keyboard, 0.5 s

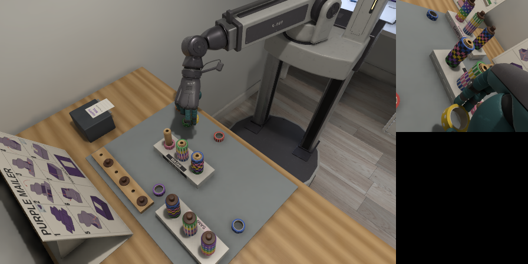R -23 696 648, 0 100 1, -19 1 -98, 31, tips 15 25 122, 23 71 123, 7 71 123, -8 28 68, -16 31 59. Base. Camera 805, -1 77 64, 100 1 0

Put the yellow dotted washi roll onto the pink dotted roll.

> a71 r46 s55 e29 x15 ring 0 0 -2 little -1 0 -2
